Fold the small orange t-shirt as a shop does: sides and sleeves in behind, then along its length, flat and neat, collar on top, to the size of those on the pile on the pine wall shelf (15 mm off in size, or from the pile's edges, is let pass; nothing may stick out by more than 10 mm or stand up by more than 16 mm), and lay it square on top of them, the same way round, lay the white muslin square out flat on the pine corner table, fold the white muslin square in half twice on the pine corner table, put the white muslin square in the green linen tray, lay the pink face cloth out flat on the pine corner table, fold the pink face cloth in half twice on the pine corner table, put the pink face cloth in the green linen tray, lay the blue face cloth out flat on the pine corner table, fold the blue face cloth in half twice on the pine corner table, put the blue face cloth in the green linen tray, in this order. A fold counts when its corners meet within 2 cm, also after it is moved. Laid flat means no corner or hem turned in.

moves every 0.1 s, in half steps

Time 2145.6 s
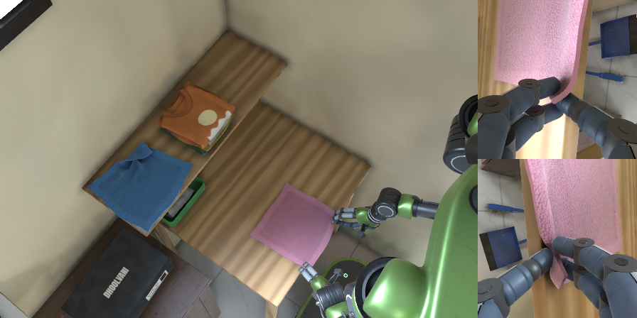C564 R566921394422561516448423537000t500490646i512504647m488505649e671835363 L536921350460561568552577463000t500506645i512494647m488499645e572837244

hold
hold
R498498501m500486493 L499498503i500511495
R496496501t500507495i500498497m500495495 L497494503t500495496i500503497m500499499
R495494504t500491499i500514500m500513499 L495492504t500513500i500487500m500483502
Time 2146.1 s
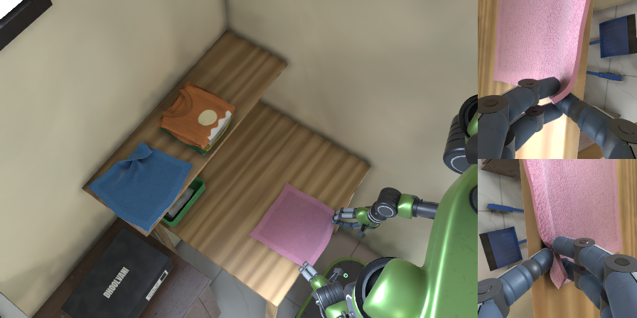C564 R566921394422561515448423537000t500490646i512505647m488505648e671835363 L536921350460561568552576463000t500506645i512494646m488498646e572837244

R495494504t500480499i500523500m500520498 L493492504t500521500i500477500m500476501
R495494504t500477500i500526500m500525499 L493492504t500525501i500475500m500479501
R495492504t500484500i500518500 L495492504t500519500i500483500m500481500
R495492504i500508500 L495492504t500509500i500492500
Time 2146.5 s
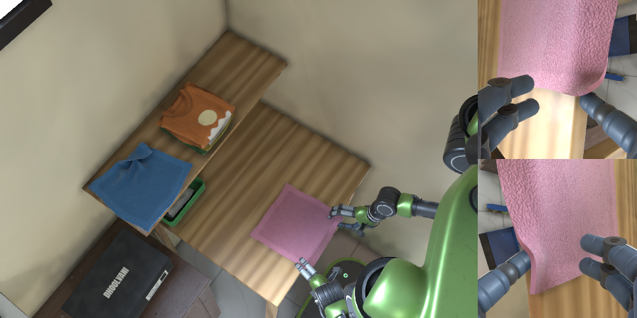C564 R565920394422561515448423537043t500469645i512530647m488528646e671835363 L535920351460561568553576463041t500530645i512470647m488474647e574837245

R493492504t500499500m500504500 L496490506i500498500
R492494503 L494490506
R492494503 L493490504
R495494504 L493492504
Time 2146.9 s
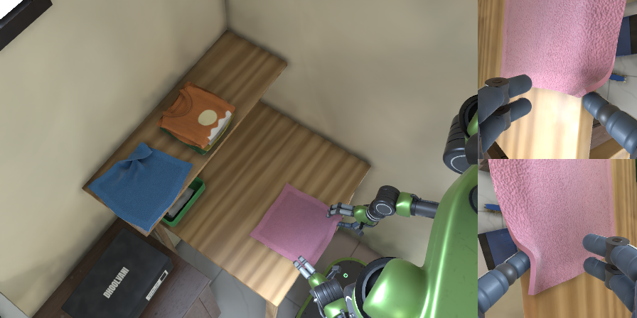C564 R564919395422561515448423537045t500469645i512530647m488531646e671836363 L534918351460561568553576463045t500532645i512469647m488470647e574837246

R495494504 L495492504
R497494503
L497496503
hold
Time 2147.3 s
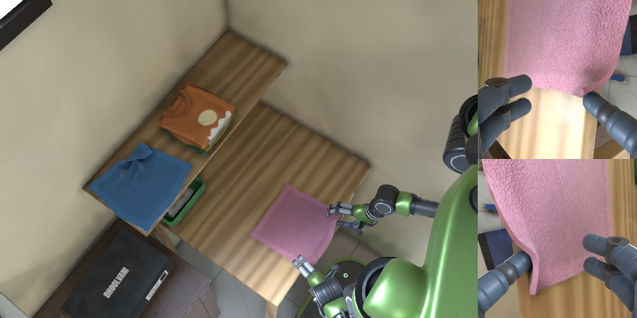C564 R564918395422561516448423537045t500469645i512530647m488531646e670836363 L533917352460561568553576463045t500532645i512469647m488469647e575837246

hold
L500500500
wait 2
R502510499 L502512499
R505522496 L504524499
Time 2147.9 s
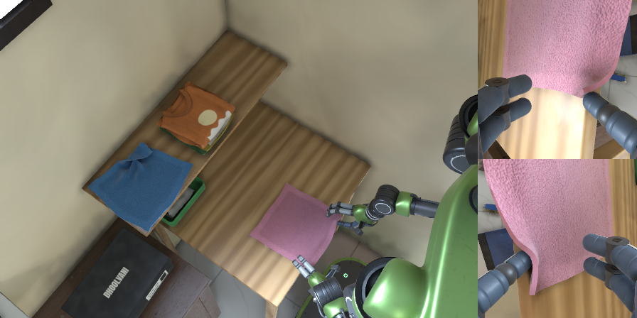C564 R564919395422561516448423537045t500469645i512530647m488531646e670836362 L533918352460561568553576463045t500532645i512469647m488469647e575837246

R507528496 L507532496
R510528492 L511534494
R514524491 L514530491
R517520488 L519524487
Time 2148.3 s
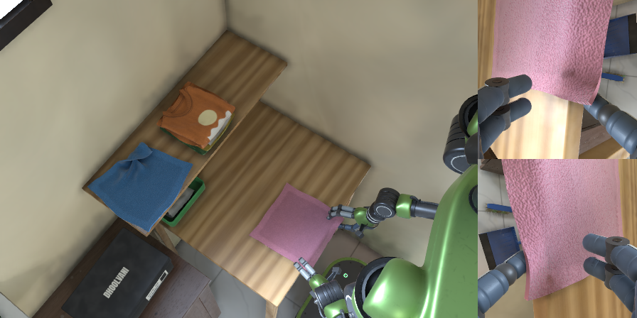C564 R565923394422561515448423537045t500469645i512530647m488531646e670836363 L535923351460561568552576463045t500532645i512469647m488469647e573838246

R523516486 L522516484
R522512484 L525512481
R517506488
L512504492
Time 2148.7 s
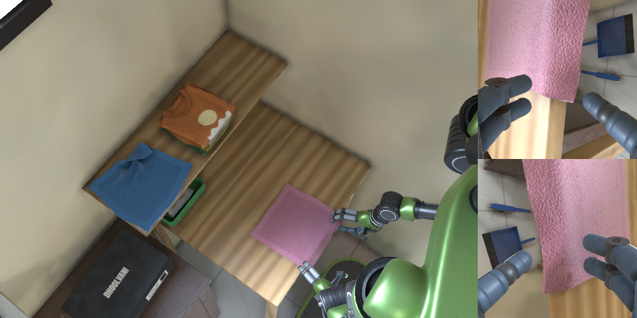C564 R569925392422561516448423537045t500469645i512530647m488531646e673835365 L538925348460561568552577463045t500532645i512469647m488469647e569837243

hold
R502500499
L500500500
hold
R501500502 L499500503
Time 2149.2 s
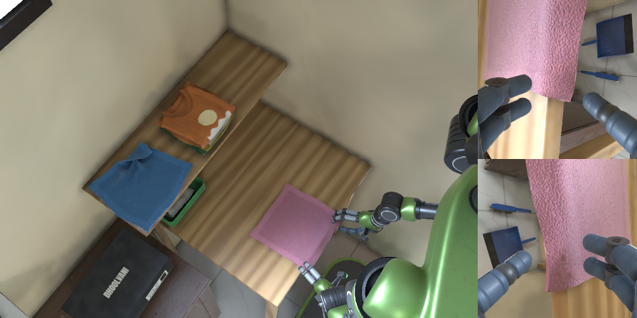C564 R569925392422561515448423537045t500469645i512530647m488531646e674834365 L539925348460561568552576463045t500532645i512469647m488469647e568837243

R498502507 L499500509
R496502512 L497502516
R493504517 L496504520
R494504519 L496504525
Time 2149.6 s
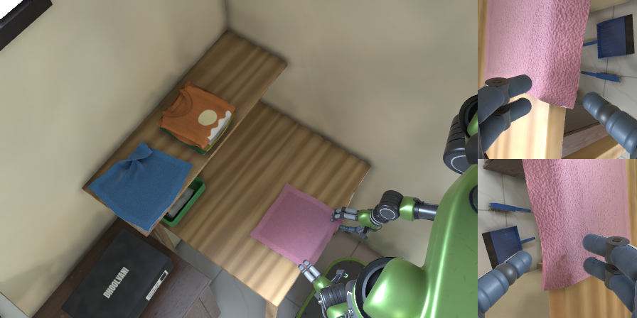C564 R568925393422561515448423537045t500469645i512530647m488531646e672835363 L538925350460561568552576463045t500532645i512469647m488469647e567838244

R494504521 L496504525
R494504519 L498502524
R494496515 L498496518
R495490510 L498488511
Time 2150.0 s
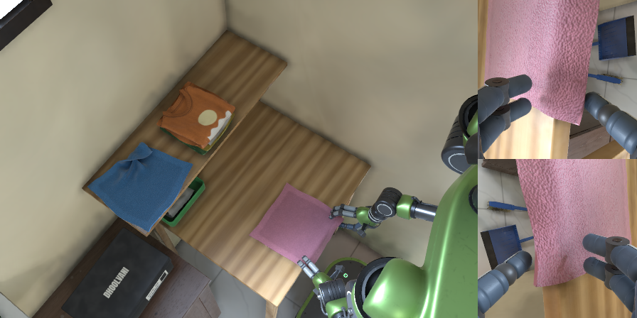C564 R568926396422561515448423537045t500469645i512530647m488531646e668836358 L538926353460561568552576463045t500532645i512469647m488469647e566839247

R496482506 L498482505
R499480503 L499480503
R499478503 L499480503
R499478503 L499480503
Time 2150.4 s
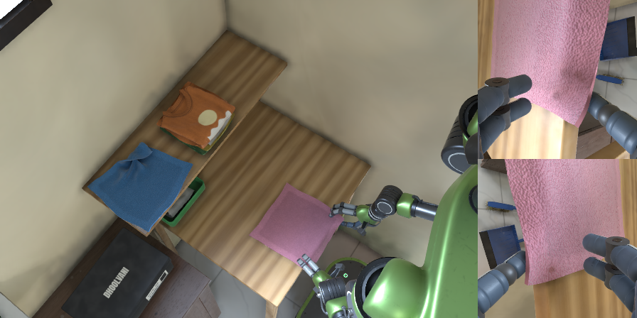C564 R567922396422561515448423537045t500469645i512530647m488531646e668836357 L538923354460561568553576462045t500532645i512469647m488469647e567839246

R497480503 L497480503
R497480503 L497478503
R496482501 L497480503
R496482501 L497480503
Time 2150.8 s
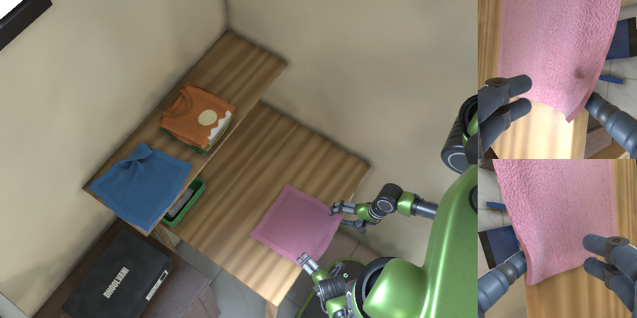C564 R567919397422561516448423537045t500469645i512530647m488531646e668835356 L537919355460561568553576463045t500532645i512469647m488469647e567839246

hold
L498492501
hold
hold
hold
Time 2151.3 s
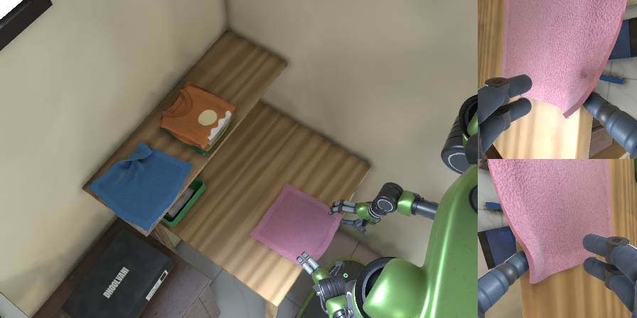C564 R566918397422561515448423537045t500469645i512530647m488531646e669835357 L537918355460561568553576463045t500532645i512469647m488469647e568838245

R502502499t500504500i500496500m500496500 L502502499t500496500i500504500m500504500
R502504499i500495500 L502504499t500495500i500505500m500505500
R504506499t500505500i500495500m500495500 L503506497t500495500i500505500m500505500
R504506499t500505500i500495500m500496500 L503506497t500495500i500505500m500505500
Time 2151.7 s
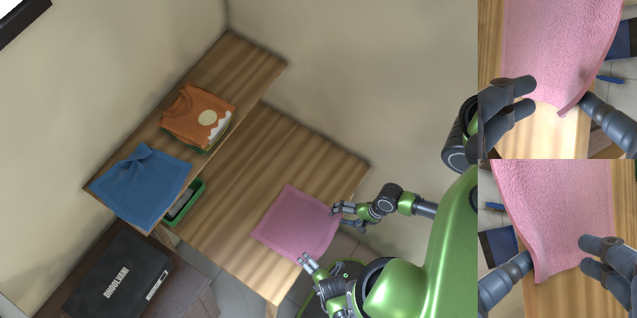C564 R567919397422561515448423537036t500473645i512526647m488527646e669835356 L537918355460561568552576463036t500527645i512474647m488474647e567838245

R506506498t500504500i500495500m500496500 L505506496t500495500i500505500m500505500
R505506496t500504500i500495500m500496500 L505506496t500495500i500505500m500505500
R503506497t500504500i500495500m500496500 L505506496t500495500i500505500m500505500
R503506497t500504500i500495500m500496500 L505506496t500495500i500505500m500505500
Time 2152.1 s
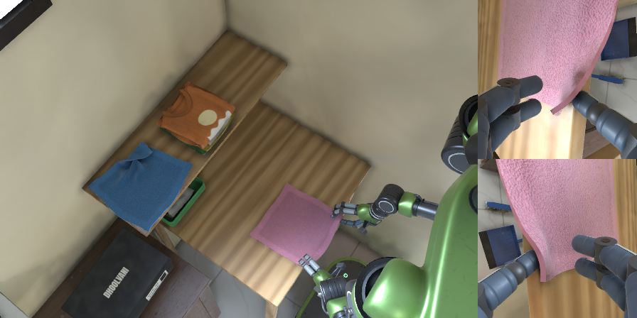C564 R567920396422561515448423537027t500478645i512520647m488522646e669835356 L538919354460561568552576463025t500521645i512479647m488479647e566838245

R504506499t500504500i500495500m500496500 L504506499t500495500i500505500m500505500
R504506499t500504500i500495500m500496500 L504506499t500495500i500505500m500505500
R505506496t500504500i500495500m500496500 L504506499t500495500i500505500m500505500
R505506496t500504500i500495500m500496500 L503506497t500495500i500505500m500505500
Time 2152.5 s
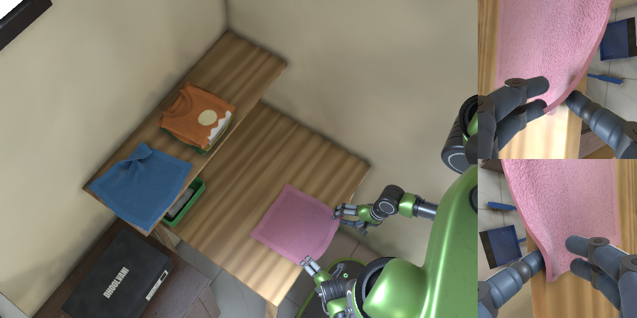C564 R568921396422561516448423537017t500482645i512515647m488518646e669834356 L539920354460561568553576463013t500515645i512485647m488485647e566838245

R505506496t500504500i500495500m500496500 L505506496t500495500i500505500m500505500
R504506499t500504500i500495500m500496500 L505506496t500495500i500505500m500505500
R504506499t500504500i500495500m500496500 L505506496t500495500i500505500m500505500
R503506497t500504500i500494500m500496500 L503506497t500495500i500505500m500505500
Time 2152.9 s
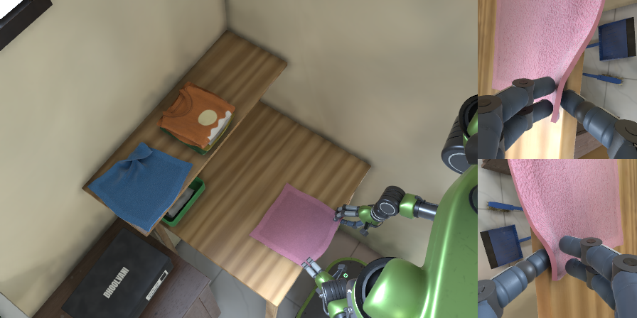C564 R569922395422561516448423537008t500487645i512509647m488513646e670834356 L539921353460561568552576463002t500510645i512490647m488490647e565838244

R503506497t500504500i500494500m500496500 L504506499t500495500i500506500m500505500
Rt500504500i500494499m500496500 L504506499t500495500i500506500m500506500
R502504499t500504500i500494499m500496500 Lt500494500i500506500m500506500
Rt500505500i500494499m500495500 Lt500498499i500507499m500507499
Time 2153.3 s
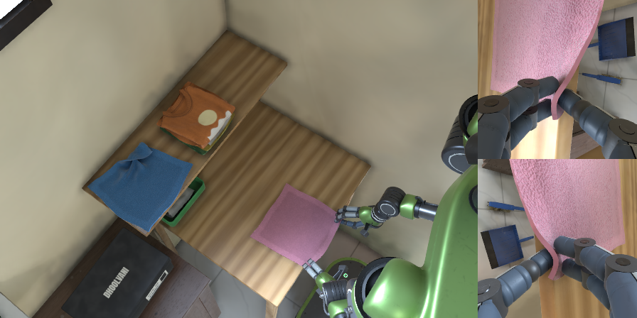C564 R569922395422561516448423537001t500490646i512506647m488510647e670834357 L540922353460561568553576463000t500508647i512493648m488492648e564838244

Rt500505500m500495500 L500500500t500494498i500505498m500505498
Rt500501499m500495500 Lt500488495i500510496m500510496
Ri500497499m500494500 Lt500483492i500513494m500513494
Rm500493499 Lt500482491i500514493m500514493
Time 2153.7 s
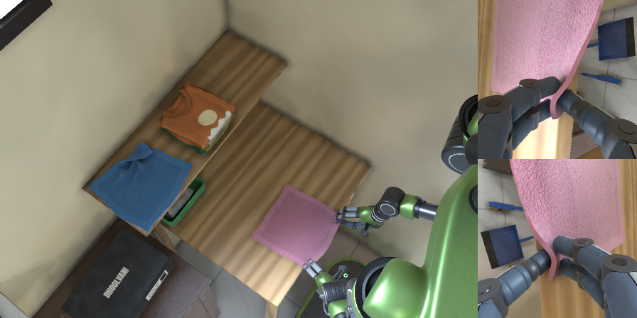C564 R569923395422561516448423537000t500489647i512505648m488507648e670834357 L540922353460561568552576463000t500508647i512494648m488494648e564838244

Rt500503499i500496499m500497499
Rt500509497i500493497m500495497
Rt500514494i500490495m500492495 Lm500513494
Rt500516492i500487493m500489494
hold
Rt500515493i500488494
hold
R500498500
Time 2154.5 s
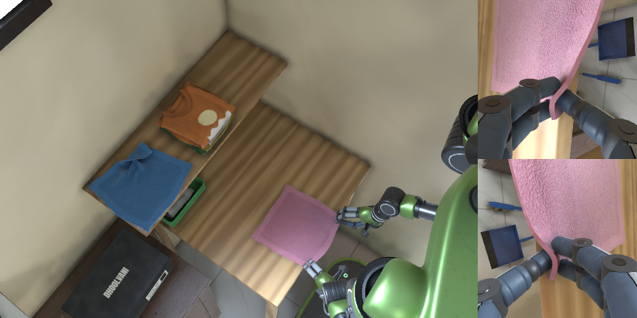C564 R569923395422561516448423537000t500490646i512503647m488505647e670834357 L540922353460561568552576463000t500507646i512494648m488494648e564838244

R499494503 L497496503
R495490504497500499500 L495492504499500498500
R493488504497500497500 L494486506
R492486507 L492486507499500496500
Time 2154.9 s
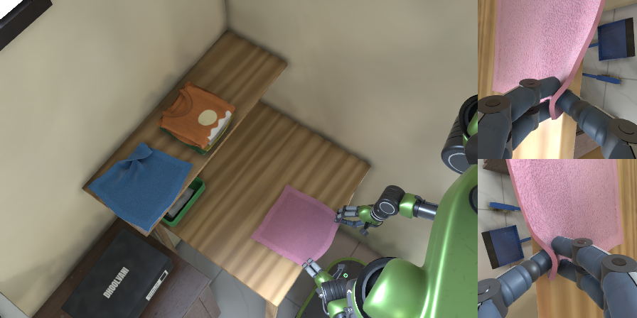C564 R569921395422561515447424538000t500490646i512503647m488505647e669834356 L539921353460561568553576462000t500507646i512494648m488494648e565838244

R490486508499500496500 L490484508
R489484510499500496500 L488484508497500497500
R487484511496500495500 L485484511497500497500
R485484511 L483484512496500495500
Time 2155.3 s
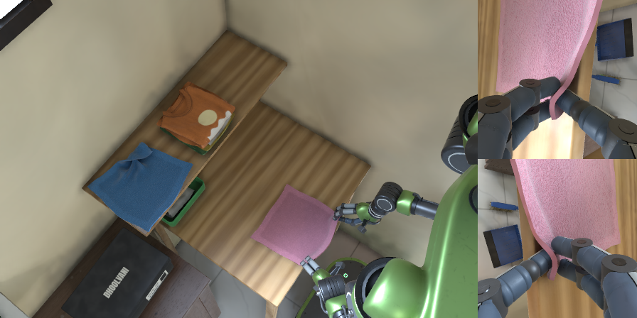C564 R567919397424563514445426539000t500490646i512503647m488505647e668835356 L537919354461563567554574461000t500507646i512494648m488494648e568839246

R483484512496500495500 L482482515496500495500
R480482515496500495500 L480480515496500495500
R479478518496500495500 L479480518496500495500
R477478518496500493500 L477480518496500493500
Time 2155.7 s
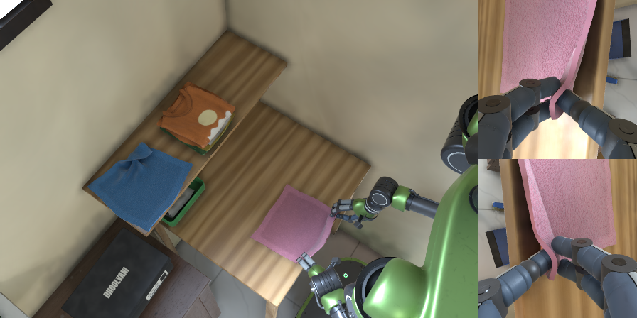C564 R564916399426566513443428540000t500490646i512503647m488505647e665837357 L534916357463566566557572460000t500507646i512494648m488494648e572840249

R475476519496500493500 L473478520496500493500
R471474520496500493500 L471474520496500493500
R471472520496500493500 L469474521494500494500
R470472523493500492500 L468472524493500492500
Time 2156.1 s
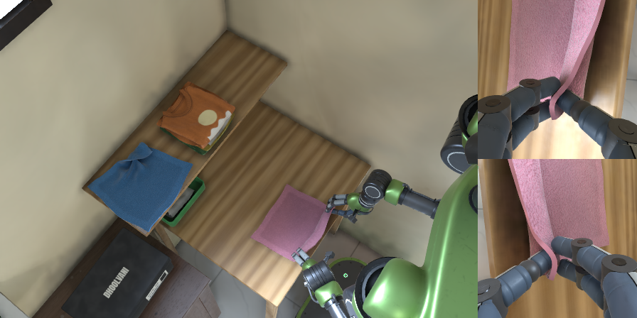C564 R560912402428569511441431542000t500490646i512503647m488505647e661840359 L530912360466569564559569458000t500507646i512494648m488494648e575842255

R468470524493500492500 L467470526493500492500
R467468526493500492500 L467468526495500491500
R465468527493500492500 L465468527495500491500
R465468527492500490500 L463468527493500492500
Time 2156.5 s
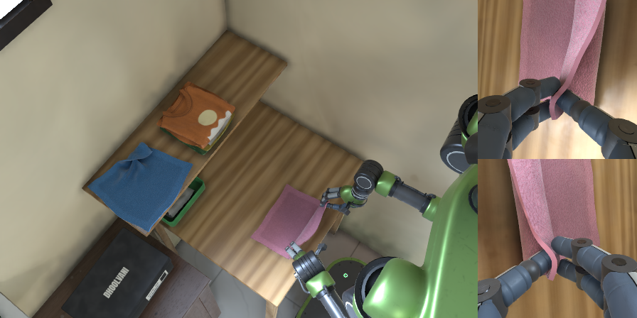C564 R555907406431572508438436545000t500490646i512503647m488505646e654844362 L525907364469572562562564456000t500507646i512494648m488494648e575845263

R465470527492500490500 L463470527492500490500
R465472527494500489500 L463474527492500490500
R465480527494500489500 L463482527492500490500
R465490527494500489500 L463490527493500492500
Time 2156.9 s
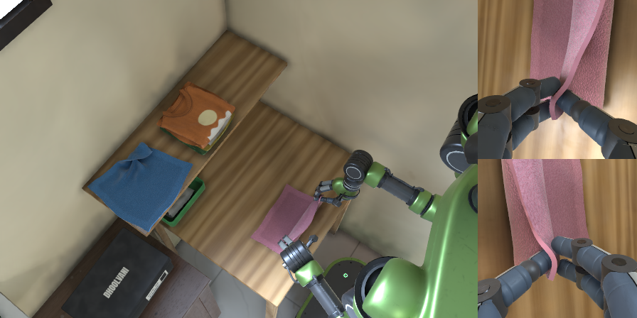C564 R549904410436576506434441547000t500490646i512503647m488505646e646847367 L519904368473576559566559453000t500507646i512494648m488494648e572849272

R464502525493500492500 L463502527493500492500
R466512524493500492500 L465512527493500492500
R466518524493500492500 L467520526495498491500
R468524524495500491500 L468524524495498491500
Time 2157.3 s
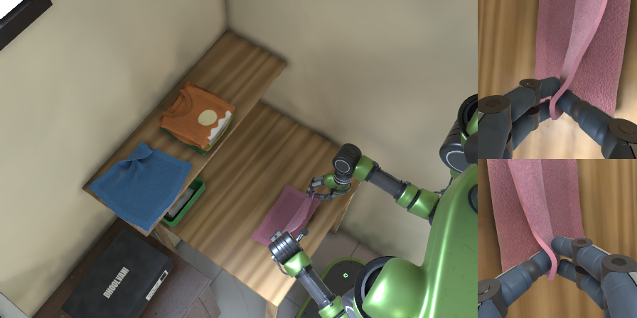C564 R544905414439579503432446549000t500490646i512503647m488505646e638850372 L513906372477580556568554451000t500507646i512494648m488494648e567851280

R470526523495500491500 L470526523495500491500
R472526522495500491500 L472524522493500492500
R475524519495500491500 L473524520493500492500
R477522518496500493500 L475522519496500493500
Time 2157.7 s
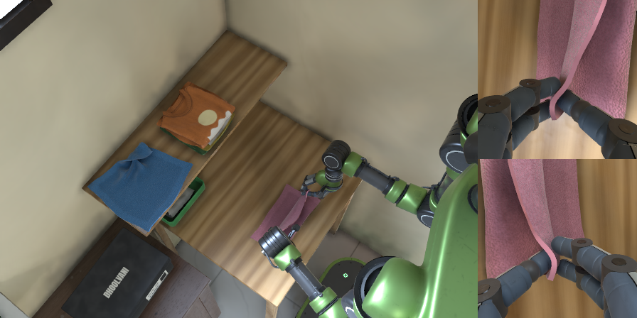C564 R539910418443582501429451550000t500490646i512503647m488505646e630852377 L509910376481582553571549450000t500507646i512494648m488494648e562852287

R478520516496500495500 L476520517496500495500
R480518515497500497500 L480518515
R481518513 L481518513
R483516512 L483516512
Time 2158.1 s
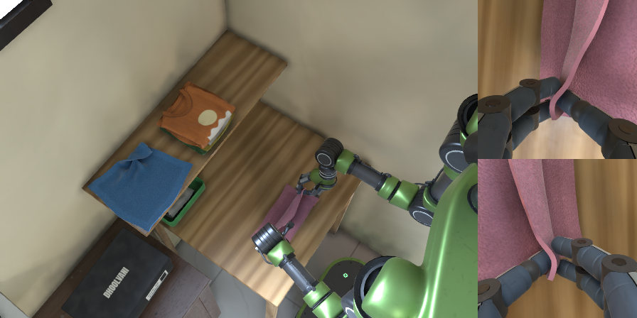C564 R536913420445583499428453551000t500490646i512503647m488505646e625852380 L505913379482583552572547449000t500507646i512494648m488494648e558852292

R485514511 L485514511
R487512511 L487512511
R489512510 L487512511500500500500
R488512508 L488512508
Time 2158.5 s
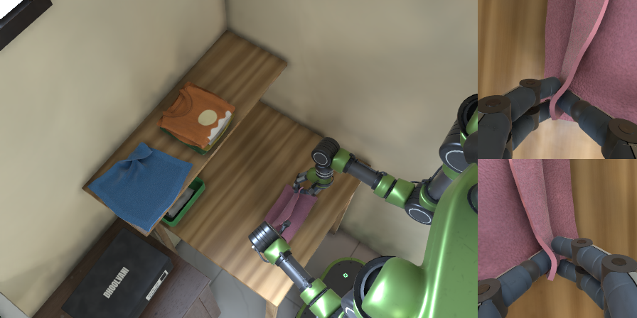C564 R533915422445583499428453551000t500490646i512503647m488505646e623852382 L503915381482583552572547449000t500507646i512494648m488494648e556852295

R490510508 L490510508
R490508508 L489508506
L493506504
hold
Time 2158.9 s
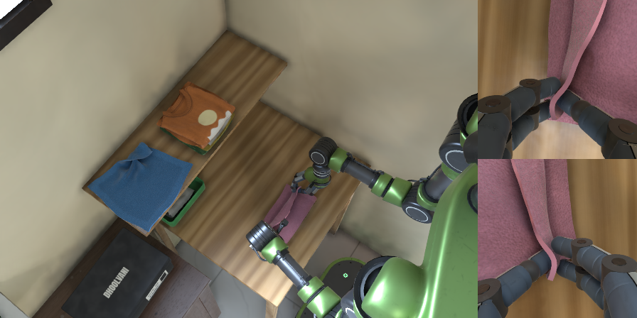C564 R532917423445583499428453551000t500490646i512503647m488505646e621852384 L501917382482583552572547449000t500507646i512494648m488494648e554852296

R500500500
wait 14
R499498498 L501498497
R497498499 L500498494
R493500498 L497500492
R493502498 L497504492
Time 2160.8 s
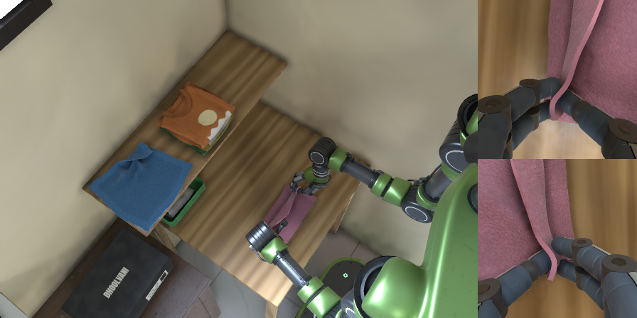C564 R531917423445583499428453551000t500490646i512503647m488505646e620852384 L501917381482583552572547449000t500507646i512494648m488494648e554852296

R493506498 L498506494
R495510498 L500510494
R497512499 L501512496
R499512498 L501514497
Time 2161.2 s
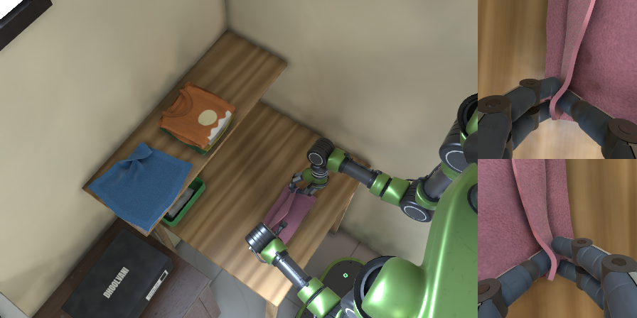C564 R530918423445583499428453551000t500490646i512503647m488505646e619852385 L501918381482583552572547449000t500507646i512494648m488494648e555852296

R500514500 L501514497
R500514500 L501514497
hold
hold
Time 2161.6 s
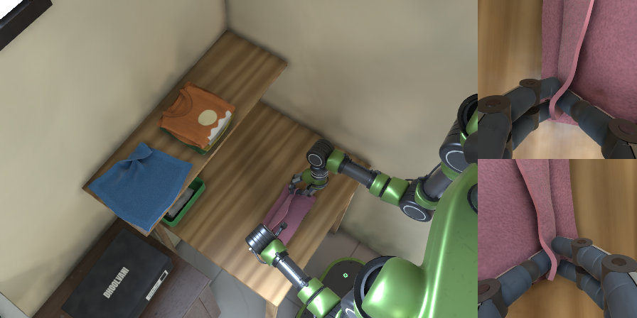C564 R530920423445583499428453551000t500490646i512503647m488505646e619852385 L501921380482583552572547449000t500507646i512494648m488494648e554852296

R501502497
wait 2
L500500500
hold
Rt500514494 Lt500484492i500513494
R500498500t500507496i500497497m500498498 L498498501t500493495i500505496m500504496
R497496503t500492499i500513499m500512500 L495496504t500509499i500489499m500489499
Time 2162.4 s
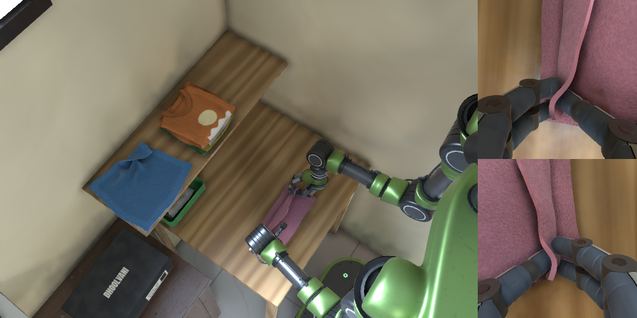C564 R530921423445583499428453551000t500490646i512503647m488505646e619852385 L501921380482583552572547449000t500507646i512494648m488494648e554852297

R495494504t500482500i500522500m500522501 L493494504t500520499i500479499m500479499
R493494504t500480501i500525500m500523501 L492494507t500523500i500477500m500477500
R493494504t500482500i500518500m500516500 L492492507t500521500i500483500m500484500
R495494504t500486501i500508500m500507500 L491494505t500516500i500493500m500493500
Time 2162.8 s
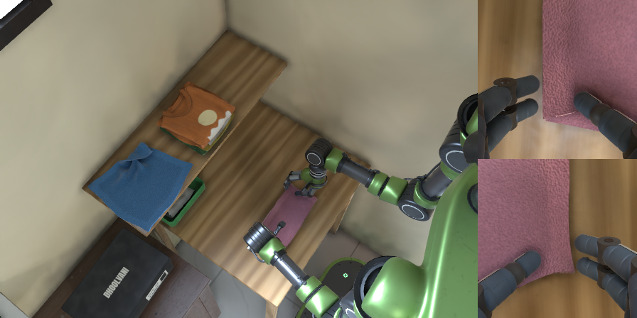C564 R529920424445583499428453551034t500475645i512526646m488526647e618852386 L499920382482583552572547449034t500525645i512474647m488474646e553852298

R495496504t500488501 L493494504t500513500
R495496504 L493496504
R495496504t500492501 L493496504
R495496504t500494501 L493496504t500505501
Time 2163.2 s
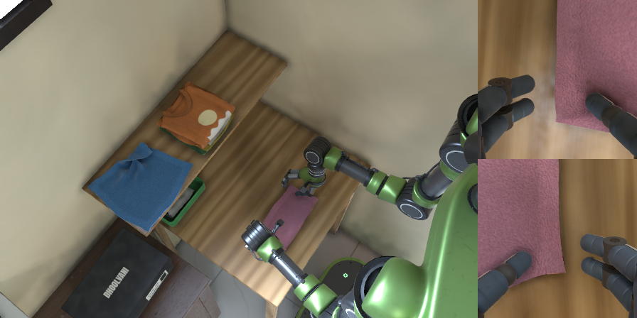C564 R528919425445583499428453551044t500468645i512528647m488529647e617852386 L498919383482583552572547449045t500534644i512472647m488472646e552852299

R495496504 L493496504t500502501
R495496504t500498501 L491496505t500500501
R495496504 L493496504t500498501
Rt500501501 Lt500497501
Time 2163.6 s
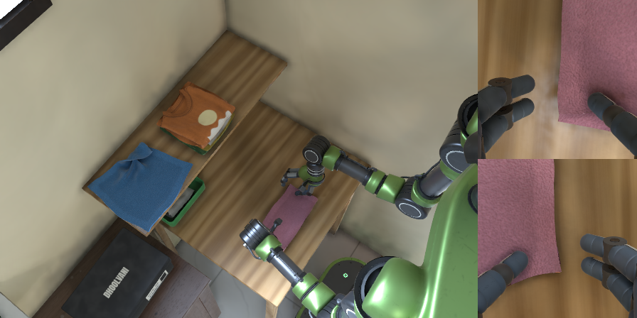C564 R527918425445583499428453551046t500465646i512528647m488529647e616852387 L496918383482584552572547449046t500536645i512472647m488472646e551852300

Rt500503500 Lt500496501
Rt500503500 Lt500495501
Rt500504500
Rt500503500 Lt500496500
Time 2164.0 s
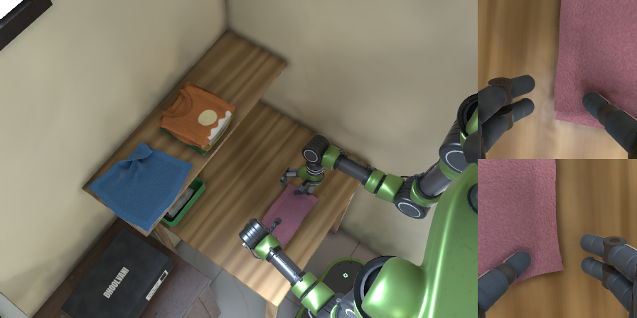C564 R526918426445583499428453551043t500468646i512528647m488529647e616852387 L496918384482584552572547449041t500531646i512472647m488472646e551852300

Rt500503500
Rt500502499 L502500499t500498499
Rt500502499 Lt500500499
R502498499 L502498499
R502490499499504498500 L502488499
R504480499499508498500t500499500 L502478499
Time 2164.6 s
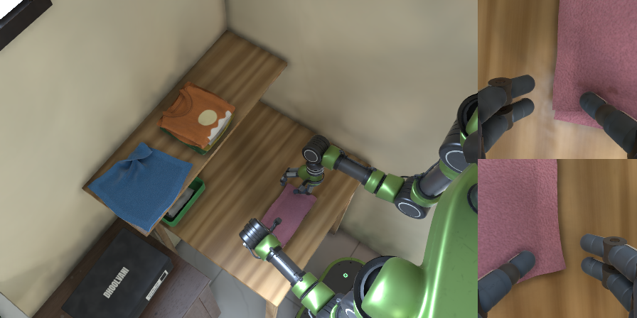C564 R526918426445583499428453552040t500472645i512528647m488529647e616852387 L496918384482583552572547449040t500529645i512472647m488472646e551852300

R504476499498518494500 L504476499499500498500
R506478498497528492500 L503478497497500499500
R506486498497536491500 L505486496
R506494498497538491500
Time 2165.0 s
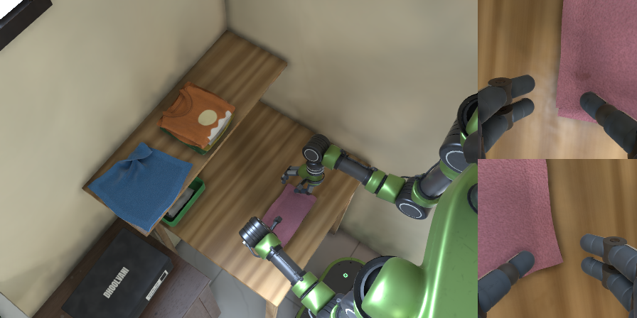C564 R527915426448586505434456561041t500471645i512528647m488529647e616852386 L496915383483584551572546449040t500529645i512472647m488472646e551852300

R506498500497540491500 L506496498497498499500
R506500500497540491500 L506498498
R508500497494540489500 L506498498497498499500
R508500497494540489500 L506498498
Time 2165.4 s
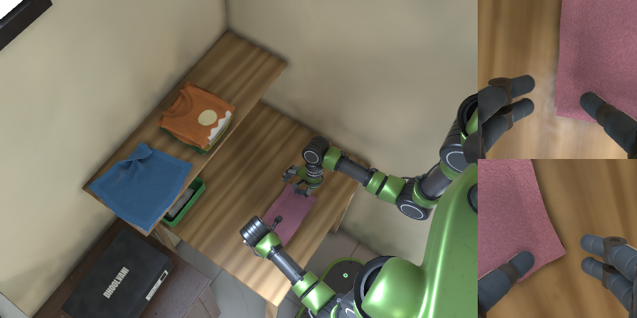C564 R528915426455588514446461575041t500471645i512528647m488529647e617852386 L497914383483585550573545449040t500529645i512472647m488472646e551852300

R508500497494540489500 L505498496497500499500
R508498497497540491500 L505500496497500499500
R508498497497540491500 L505500496496500499500
R509500497497540491500 L506500498
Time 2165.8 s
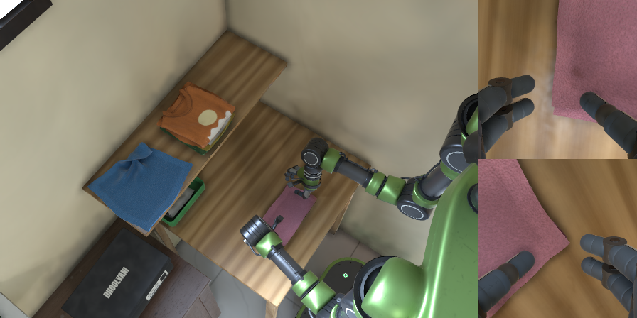C564 R529915426464591520462466586041t500471645i512528647m488529647e617852386 L498914383483586549573544448040t500529645i512472647m488472646e551852300

R509500497497540491500
R509500495496540489500 L506498498497498499500
R509500495496542489500 L506498498
R507500496496542489500 L506498498497498499500
